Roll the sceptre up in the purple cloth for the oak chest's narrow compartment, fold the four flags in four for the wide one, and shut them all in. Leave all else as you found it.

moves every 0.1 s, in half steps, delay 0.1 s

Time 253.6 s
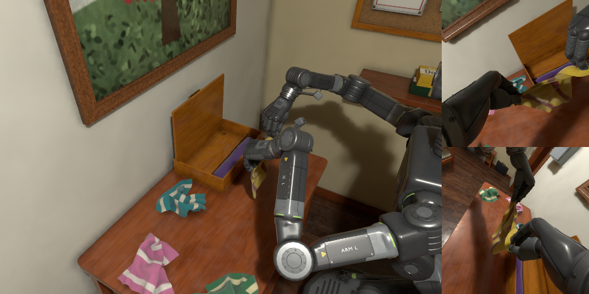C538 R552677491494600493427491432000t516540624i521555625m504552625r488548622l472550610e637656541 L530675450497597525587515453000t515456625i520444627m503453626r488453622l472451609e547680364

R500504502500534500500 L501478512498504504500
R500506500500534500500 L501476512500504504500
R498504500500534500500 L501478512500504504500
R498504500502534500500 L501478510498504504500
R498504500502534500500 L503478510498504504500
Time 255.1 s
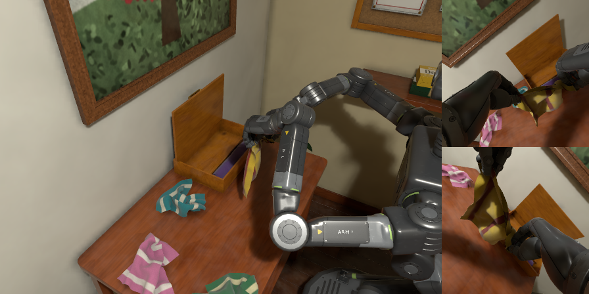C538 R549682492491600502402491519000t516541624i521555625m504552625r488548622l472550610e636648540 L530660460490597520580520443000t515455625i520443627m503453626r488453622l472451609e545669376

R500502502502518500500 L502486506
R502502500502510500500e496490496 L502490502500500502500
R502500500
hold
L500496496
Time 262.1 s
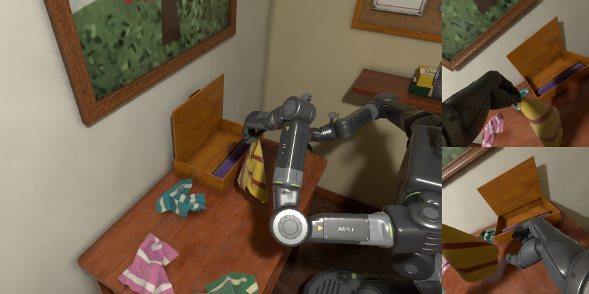C538 R568698498429547447440500580038t515520624i521573625m504573625r488574622l473575609e679681550 L530658461488597519579521443000t515455625i520443627m503453626r488453622l472451609e545667378

hold
hold
hold
hold
hold
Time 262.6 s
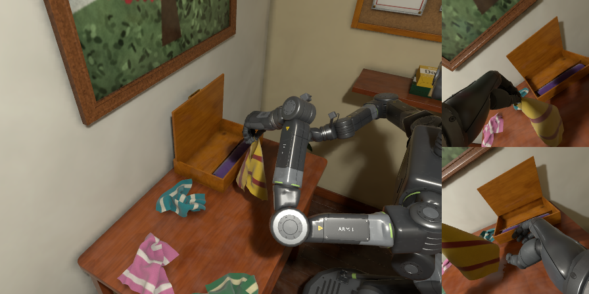C538 R568698498429547447440500580038t515520624i521573625m504573625r488574622l473575609e679681550 L530658461488597519579521443000t515455625i520443627m503453626r488453622l472451609e545667378

hold
hold
hold
hold
hold
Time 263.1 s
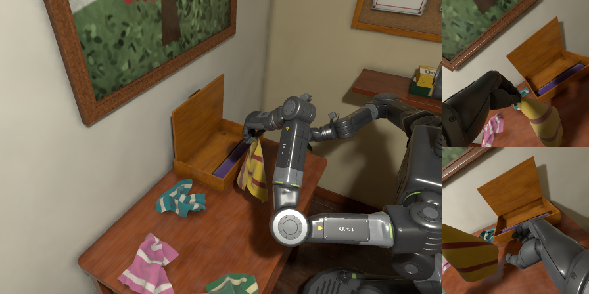C538 R568698498429547447440500580038t515520624i521573625m504573625r488574622l473575609e679681550 L530658461488597519579521443000t515455625i520443627m503453626r488453622l472451609e545667378

hold
hold
hold
hold
hold
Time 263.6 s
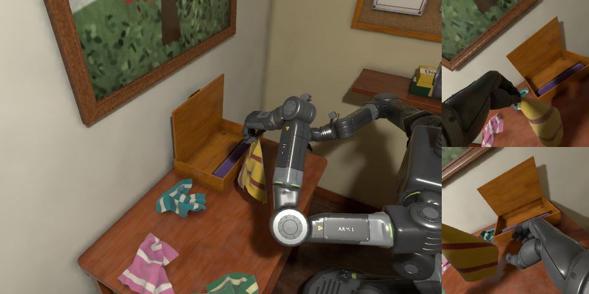C538 R568698498429547447440500580038t515520624i521573625m504573625r488574622l473575609e679681550 L530658461488597519579521443000t515455625i520443627m503453626r488453622l472451609e545667378

hold
hold
hold
hold
hold
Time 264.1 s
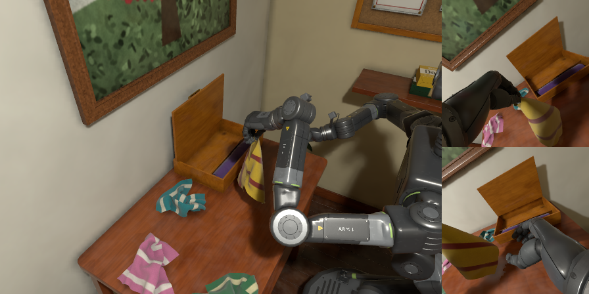C538 R568698498429547447440500580038t515520624i521573625m504573625r488574622l473575609e679681550 L530658461488597519579521443000t515455625i520443627m503453626r488453622l472451609e545667378

hold
hold
hold
hold
hold
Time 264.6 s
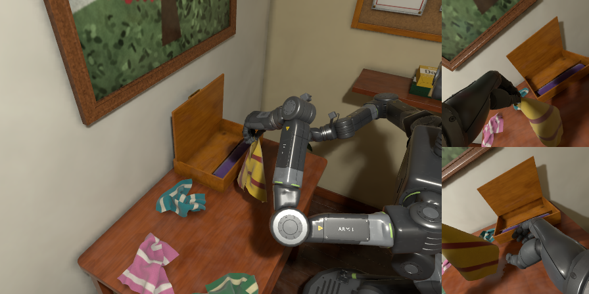C538 R568698498429547447440500580038t515520624i521573625m504573625r488574622l473575609e679681550 L530658461488597519579521443000t515455625i520443627m503453626r488453622l472451609e545667378

hold
hold
hold
hold
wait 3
L498496498496498500500
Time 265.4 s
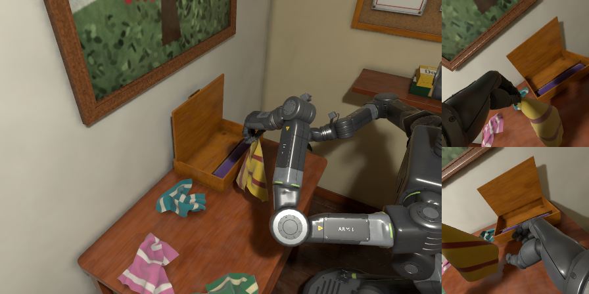C538 R568698498429547447440500580038t515520624i521573625m504573625r488574622l473575609e679681550 L530658461488597519579521443000t515455625i520443627m503453626r488453622l472451609e545667378

L496496496492492500500
L494496496486488499500e499470514
L494496494480484501500e499456512
L492496494480482501500e501448512
L492496494480482499500e503448510
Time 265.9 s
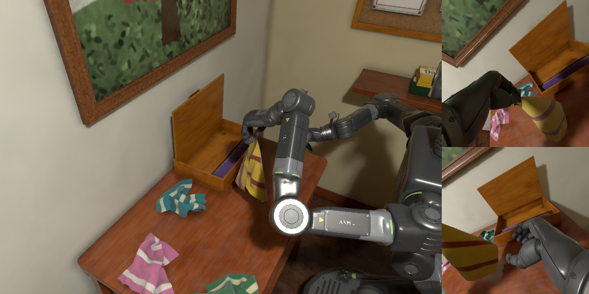C538 R568698498429547447440500580038t515520624i521573625m504573625r488574622l473575609e679681550 L528657460487599506585514449000t515455625i520443627m503453626r488453622l472451609e545661381

L490496493478482499500e507444516
L490496493478482499500e509444519
L490496495480484499500e509450515
Re500496502 L488498493480484499500e511452519
L488496493480482501500e513454523
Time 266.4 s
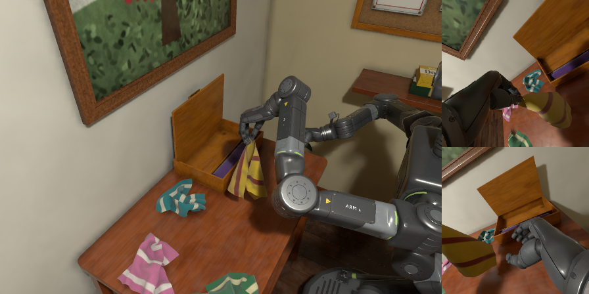C538 R568698498429547447440500580038t515520624i521573625m504573625r488574622l473575609e679681550 L525657458489598485592504461000t515455625i520443627m503453626r488453622l472451609e546647385

L490494493480482501500e516454525
R502500496 L490500493478482499500e518456525
L490498493478484499500e520456529
L490496493480484501500e520464529
L491496491480482501500e522466533
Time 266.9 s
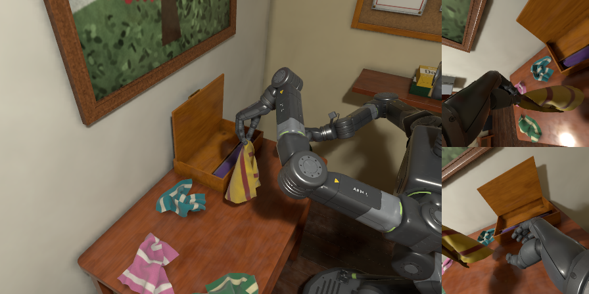C538 R568698498429547447440500580038t515520624i521573625m504573625r488574622l473575609e679680550 L522657457494593465597497476000t515455625i520444627m503453626r488453622l472451609e551635391

L489498491480482501500e524466536
L488498493480484499500e524476540
L488498493478484499500e525482544
L488500493478484499500e529480544
L492498494484486501500e526480536
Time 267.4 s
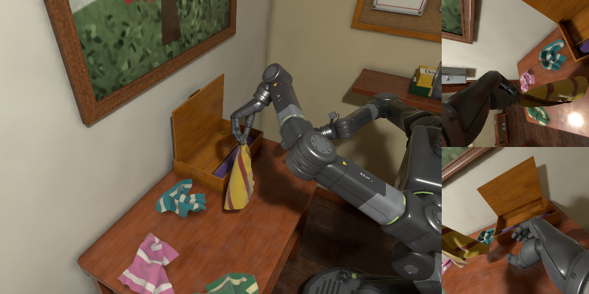C538 R568698498429547447440500580038t515520624i521573625m504573625r488574622l473575609e679680550 L519657455502585447600493493000t515455625i520444627m503453626r488453622l472451609e557628401

L494498494490490501500e518488525
hold
L500496496498498500500
hold
hold
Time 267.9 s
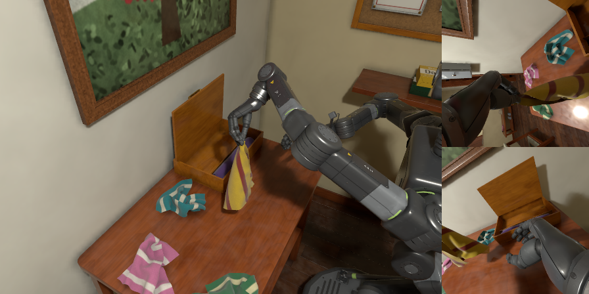C538 R568698498429547447440500580038t515520624i521573625m504573625r488574622l473575609e679680550 L518656454506581441600493500000t515455625i520444627m503453626r488453622l472451609e561625406

hold
hold
L500500494
hold
hold
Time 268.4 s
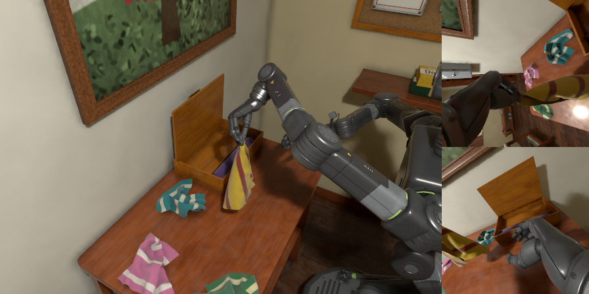C538 R569698498429547447440500580038t515520624i521573625m504573625r488574622l473575609e679680550 L518657454505581441600493500000t515455625i520444627m503453626r488453622l472451609e561625407

hold
hold
hold
hold
L500498496
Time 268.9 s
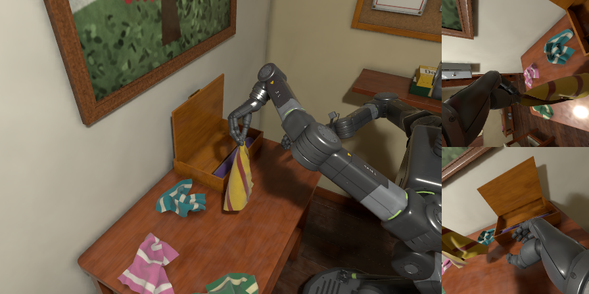C538 R568698498429547447440500580038t515520624i521573625m504573625r488574622l473575609e679680550 L518657454505581441600493500000t515455625i520444627m503453626r488453622l472451609e561625406

hold
hold
hold
hold
hold
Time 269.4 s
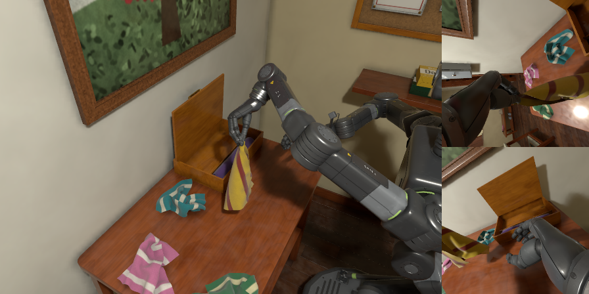C538 R568698498429547447440500580038t515520624i521573625m504573625r488574622l473575609e679680550 L518657454505581441600493500000t515455625i520444627m503453626r488453622l472451609e561625406

hold
hold
hold
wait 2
R493500488500498500500t500503500i500497500m500497500r500497500l500497500
R483502477500496502500t500507499m500499500
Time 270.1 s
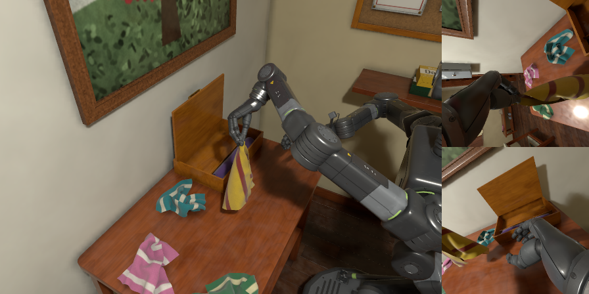C538 R568698498429547447440500580038t515520624i521573625m504573625r488574622l473575609e679680550 L518657454505581441600493500000t515455625i520444627m503453626r488453622l472451609e561625406

R474504464498496502500t500503500m500499500
R467506456498496502500t500505499i500498499m500499500
R463506452498494504500t501510498i500494499m500497500
R463506452498494504500t500499500i499500500m500498500e445524485
R463506452498494504500i500501501e447520485
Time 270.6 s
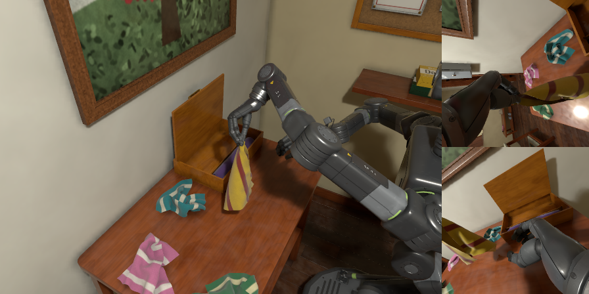C538 R561699489431545443437500577027t515527624i521569625m504571625r488571622l473573609e668686548 L518657454505581441600493500000t515455625i520444627m503453626r488453622l472451609e561625406

R463506452498494504500e447522481
R463508452498494502500e449524477
R463508454498494502500e451522475
R463506452498494504500e451520475
R465506452498494504500e452520473
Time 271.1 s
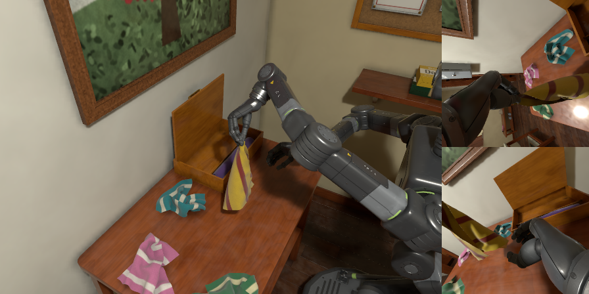C538 R551701476433542438432500574030t515524624i521570626m504570625r488571622l473572609e655692542 L518657454505581441600493500000t515455625i520444627m503453626r488453622l472451609e561624406

R463504452498494504500e454520471
R465506454498494504500e458518469
R472506462498496502500e466514474
R482504473498498502500e475510480
R491500485
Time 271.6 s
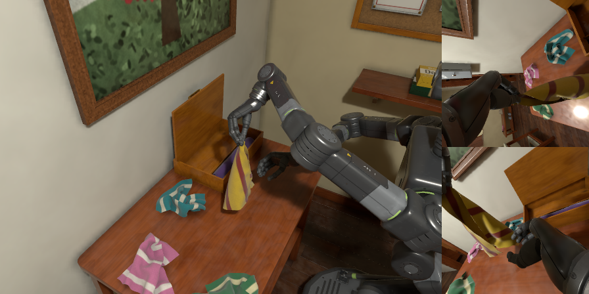C538 R542704465435538434429500570030t515524624i521570626m504570625r488571622l473572609e643697535 L518657453505581441600493500000t515455625i520444627m503453626r488453622l472451609e561625406

hold
hold
hold
R500498498
hold
hold
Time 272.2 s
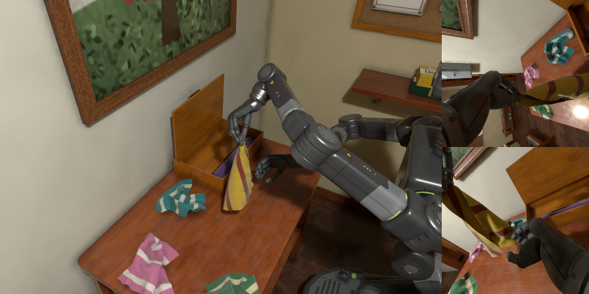C538 R540704463435537434428500570030t515524624i521570626m504570625r488571622l473572609e642697534 L518657453505581441600493500000t515455625i520444627m503453626r488453622l472451609e561625406

R500502494498502502500i500498499r500498500l500498500
R499508488496504504500t501505499i500496499m500499500
R497514480494506508500t500501500i500499500l500499500
R496518474491508511500t500504500i500498500
R494520472489508511500t501509498i500495499m500498499
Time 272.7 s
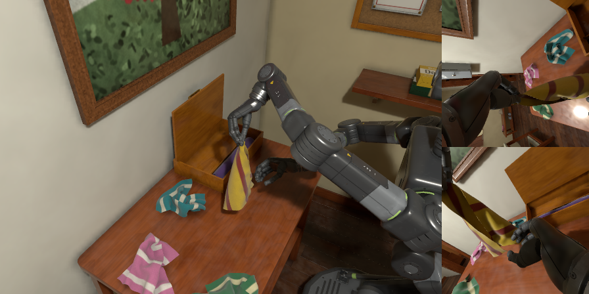C538 R539706460432533434431500572027t515526624i521567625m504569625r488569622l473571609e641702531 L518657453505581441600493500000t515455625i520444627m503453626r488453622l472451609e561625406

R494518472489508511500t500499500i500501500m500500501
R490516473491508509500t500497501
R486512473494508508500m500501501
R479506477e493534455
R475502476498502502500t500499500e488524461
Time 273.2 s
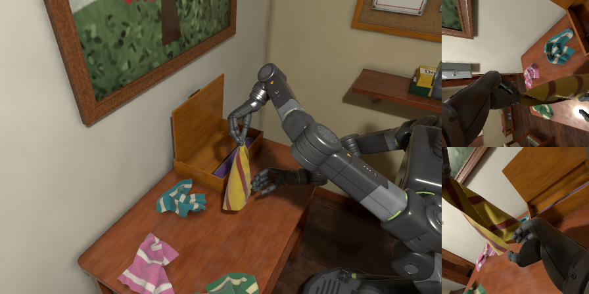C538 R536710454425522437436500577028t515526624i521568625m504569626r488569622l473571609e641714520 L518657453505581441600493500000t515455625i520444627m503453626r488453622l472451609e561625406

R475500478e480508473
R475498478
R479498483
R485498489
R494496494
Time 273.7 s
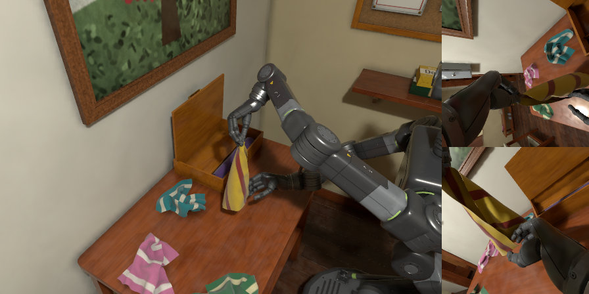C538 R529711449425521437436500577028t515525624i521568625m504569626r488569622l473571609e636717512 L518657453506581441600493500000t515455625i520444627m503453626r488453622l472451609e561625406

hold
hold
hold
hold
hold
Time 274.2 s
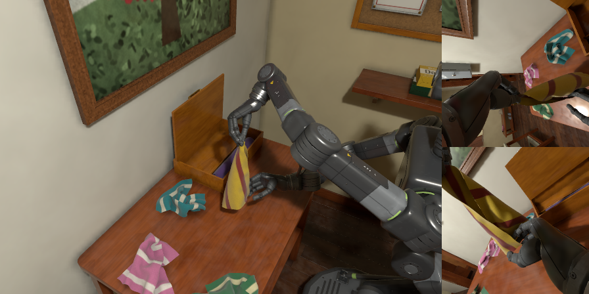C538 R529710448425521437436500577028t515525624i521568625m504569626r488569622l473571609e636717512 L518657453505581441600493500000t515455625i520444627m503453626r488453622l472451609e561625406

hold
hold
hold
hold
hold
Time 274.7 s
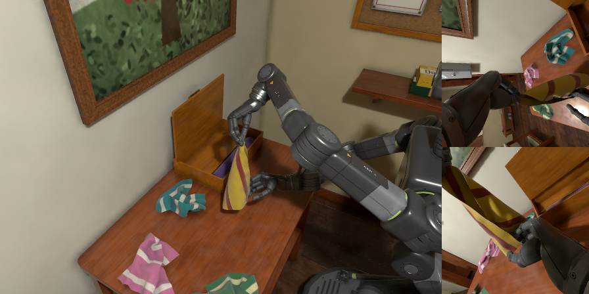C538 R529710448425521437436500577028t515525624i521568625m504569626r488569622l473571609e636717512 L518657453506581441600493500000t515455625i520444627m503453626r488453622l472451609e561625406

hold
hold
hold
hold
hold
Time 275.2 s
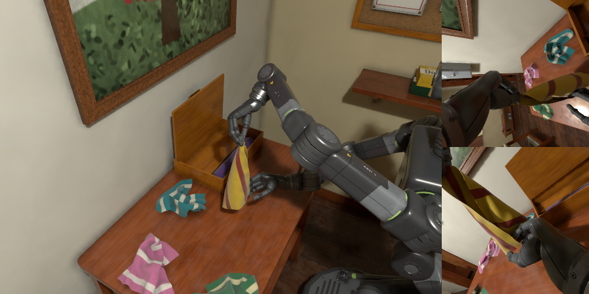C538 R529710448425521437436500577028t515525624i521568625m504569626r488569622l473571609e636717512 L518657453506581441600493500000t515455625i520444627m503453626r488453622l472451609e561625406

hold
Rt500505500i500496500m500494500r500494500l500495500
R500498498
Rt500505500i500495500m500494500r500494500l500495500
Rt500504500i500495500m500494500r500494500l500495500
Rt500504500i500495500m500494500r500494500l500495500
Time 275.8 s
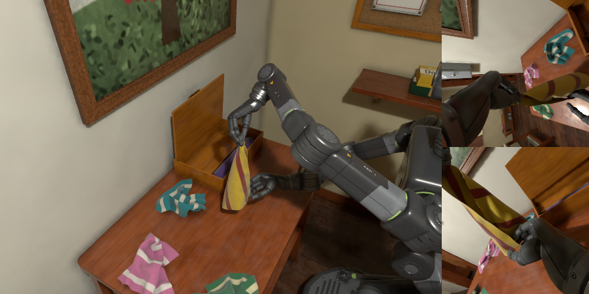C538 R528711448425521437436500577018t515530624i521564625m504563626r488563622l473566609e635717511 L518657453506581441600493500000t515455625i520444627m503453626r488453622l472451609e561625406

Rt500504500i500495500m500494500r500494500l500495500
Rt500504500i500495500m500494499r500494500l500495500
Rt500504500i500495500m500494499r500494500l500495500
Rt500504500i500495500m500494500r500494500l500495500
Rt500505500i500495500m500495500r500494499l500495500
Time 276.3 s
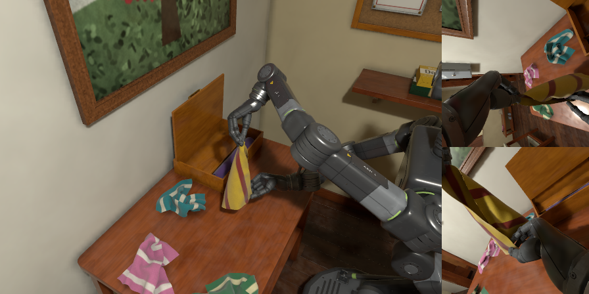C538 R528711448425521437436500577004t515536624i521556626m504553625r488553622l472558609e635717511 L518657453506581441600493500000t515455625i520444627m503453626r488453622l472451609e561625406

Rt500505500i500495500m500495500r500495499l500495500
Rt500505500i500494500m500496500l500495500
Rt500507500i500494499r500498500l500495500
Rt500508499i500494498
Rt500507498m500497499
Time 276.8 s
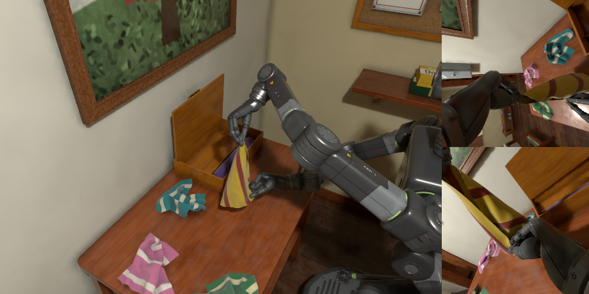C538 R528710448425521437436500577000t515539626i522552626m504549626r488547621l472550609e635717511 L518657453506581441600493500000t515455625i520444627m503453626r488453622l472451609e561625406

Rt501515494i498490496m500495497
Rt502522491i497486495m501492496
Rt502526489i498485494m501492496
R500498500
Ri498486494
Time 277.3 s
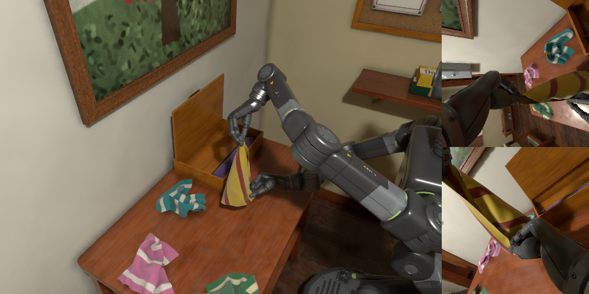C538 R528711448425521437436500577000t516540625i524549625m504548626r488547621l472549609e635717511 L518657453506581441600493500000t515455625i520444627m503453626r488453622l472451609e561625406

Ri494489495
R498496498
hold
R498498500
hold
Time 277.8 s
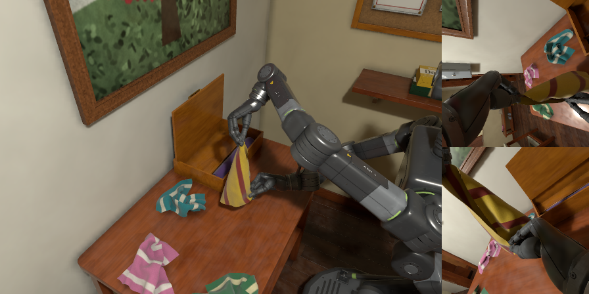C538 R528710448425521437436500577000t515542625i524549625m503548626r488547621l472549609e635717511 L518657453506581441600493500000t515454625i520444627m503453626r488453622l472451609e561625406

R500498500
R500496498
hold
R500498500
hold
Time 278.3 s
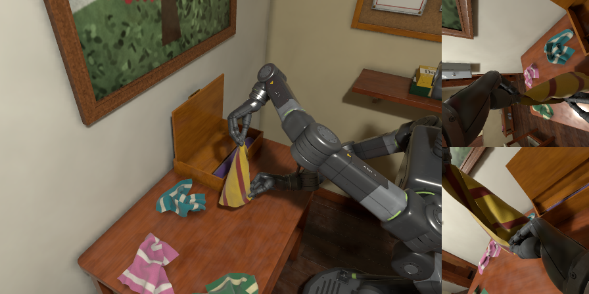C538 R527710448425521437436500577000t515542625i524549625m503548626r488547621l472549609e635717511 L518657453506581441600493500000t515454625i520444627m503453626r488453622l472451609e561625406

hold
hold
hold
hold
R502498500
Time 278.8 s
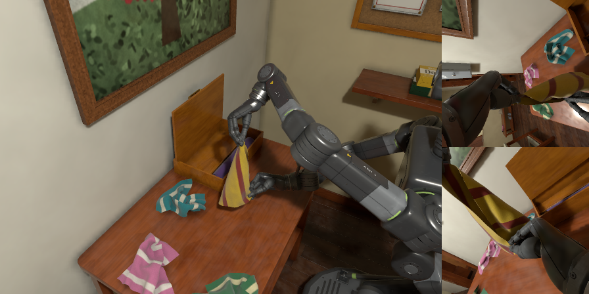C538 R527710448425521437436500577000t515542625i524549625m503548626r488547621l472549609e635717511 L518657453506581441600493500000t515454625i520444627m503453626r488453622l472451609e561625406

hold
hold
hold
hold
hold
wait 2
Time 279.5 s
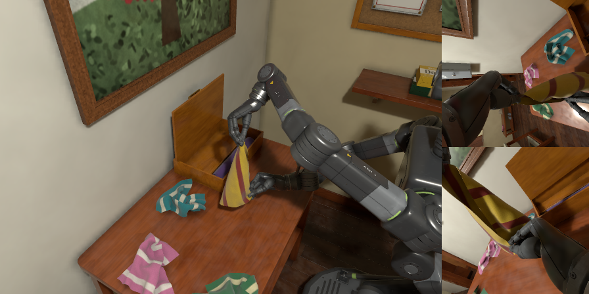C538 R527710448425521437436500577000t515542625i524549625m503548626r488547621l472549609e635717511 L518657453506581441600493500000t515454625i520444627m503453626r488453622l472451609e561625406

hold
hold
hold
hold
hold
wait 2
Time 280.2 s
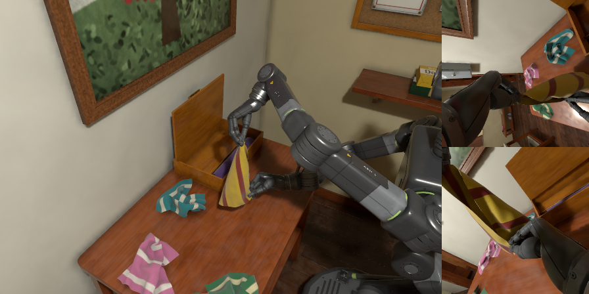C538 R527710448425521437436500577000t515542625i524549625m503548626r488547621l472549609e635717511 L518657453506581441600493500000t515454625i520444627m503453626r488453622l472451609e561625406

hold
hold
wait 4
R508494506504498496500 L502500494502498500500
R515490515506496492500 L501504490504496500500e499494486
R523486523511494489500 L499508484508494500500e495490478
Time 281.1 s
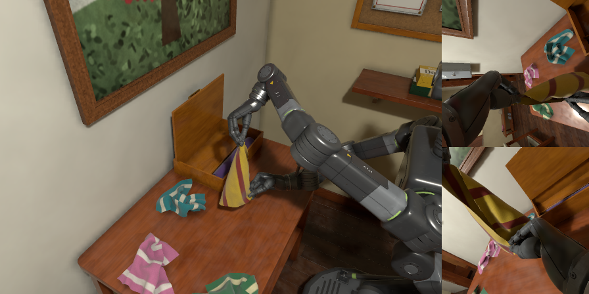C538 R528710449425522437436500577000t515542625i524549625m503548626r488547621l472549609e635716512 L518657453506581442600493500000t515454625i520444627m503453626r488453622l472451609e561625406

R526484528515492487500 L497510480510492501500e492492473
R528482530517490485500 L497512478510490501500e492494473
R530482530517490483500 L499514478510490501500e492496473
R530482530515490483500 L501514480510490501500e492498473
R528478532515490483500 L501514480510490501500e492498473
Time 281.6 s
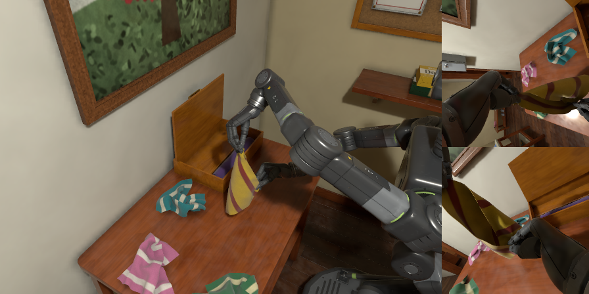C538 R534707456434539436430499572000t515542625i524549625m503548626r488547621l472549609e636705525 L517661449509585449600493507000t515454625i520444627m503453626r488453622l472451609e559622399

R524476532517492485500 L503512482512490503500e494494474
R524474534519492485500 L505514484512488503500e495494476
R522472533521490487500 L505512484512488503500e495496476
R520468533521490487500 L507512486514488501500e497494476
R518470535521492487500 L507514488514488503500e497494476
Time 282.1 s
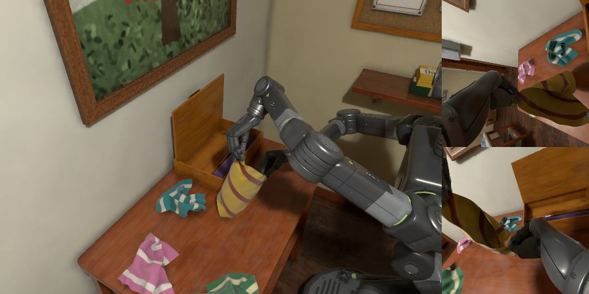C538 R541702465445557439425498566000t515543625i524549625m503548626r488547621l472549609e638689536 L518665445512590459598494516000t515454625i520443627m503453626r488453622l472451609e557621392

R518468533519492487500 L509514489514490503500e497494478
R518468533521490489500 L511514491514490503500e499492478
R518470531521490489500 L511514491512488503500e499496482
R516466533521492487500 L510512493512488503500e499496482
R514466531521492487500 L510512495512488503500e495504482
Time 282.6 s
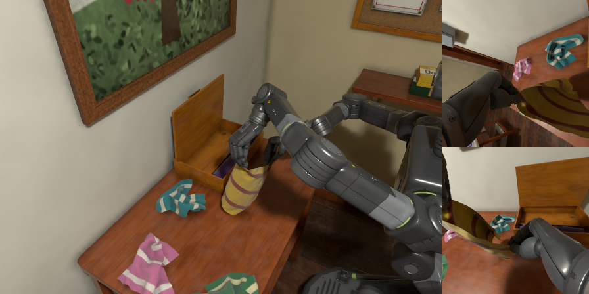C538 R546695475457573447419495559000t515543624i524549625m503548626r488547621l472549609e641675542 L520669443513595472596494526000t515454625i520443627m503452626r488453622l472451609e557619386

R510466527521494489500 L510510495512490503500e495504484
R507468520521494489500 L510512495510490503500
R505466518523496489500 L510510497510490503500
R503462518523496489500 L512508499510488503500
R503462516523496489500e488452493 L512508499510488503500
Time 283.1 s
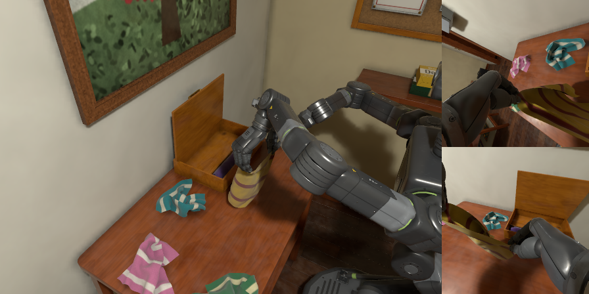C538 R549687482468586460416493553000t515543624i524550626m503548626r488547621l472549609e641663543 L522673443513598483594494534000t515454625i520443627m503452626r488453622l472451609e556620382

R503464518523496491500 L512508499510490503500
R505464518523496491500 L512508499510490503500
R503466518523496491500 L512508499510490503500
R503470512519496491500 L510504501508490502500
R502478508512498493500 L506502500506494500500
